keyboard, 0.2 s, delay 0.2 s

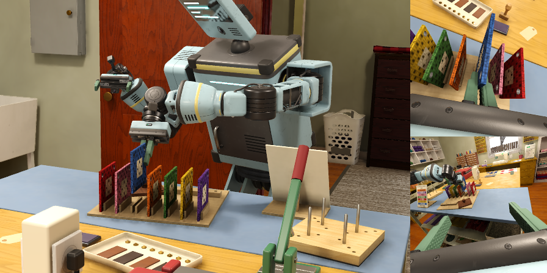R -353 288 2267, 3 17 -99, -100 -1 -3, 110. L -165 411 1626, -13 72 -68, -98 2 21, 6. Base. Camera 548, 0 20 98, 100 -2 0

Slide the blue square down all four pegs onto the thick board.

L> d21 r33 s17 i4 e1 j3 x6
